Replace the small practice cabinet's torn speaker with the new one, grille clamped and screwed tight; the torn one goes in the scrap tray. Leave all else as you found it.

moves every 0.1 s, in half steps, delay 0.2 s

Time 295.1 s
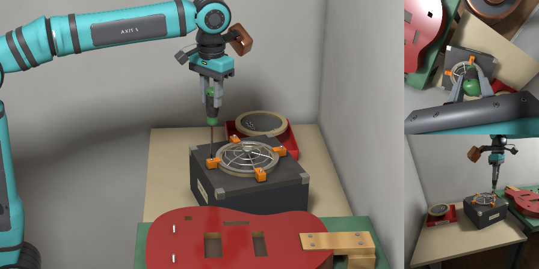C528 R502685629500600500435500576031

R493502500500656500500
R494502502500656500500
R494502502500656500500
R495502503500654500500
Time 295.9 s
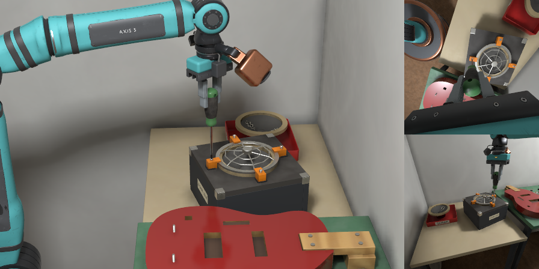C528 R501685629500600500582500558031

R498502504500654500500
R498502504500654500500
R500502503500656500500
R500502503500652500500
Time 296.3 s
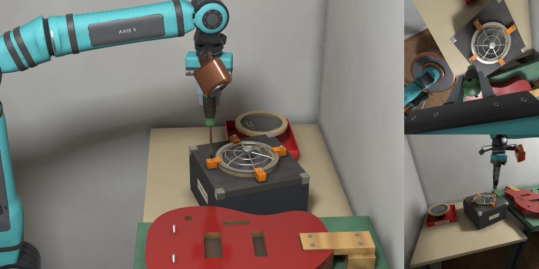C528 R501685629500600500598500479031

R500502500503618500500
R500502500503572500500
hold
hold
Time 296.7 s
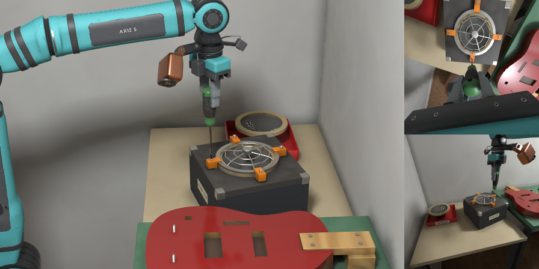C528 R501685630500600499553499415031

hold
R497502500500502500500
hold
hold
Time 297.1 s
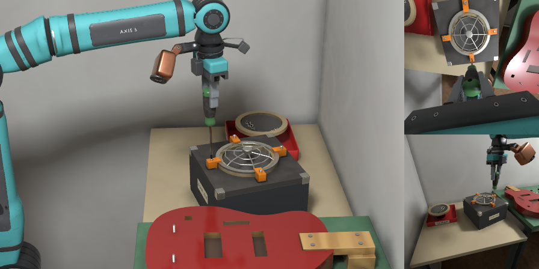C528 R501685630500600500541500409031

R497496500500502500500
R497490500500494500500
R497488500500456500500
R494488499500410500500
R496492498500374500500
R496496498500358500500
R496496498500350500500
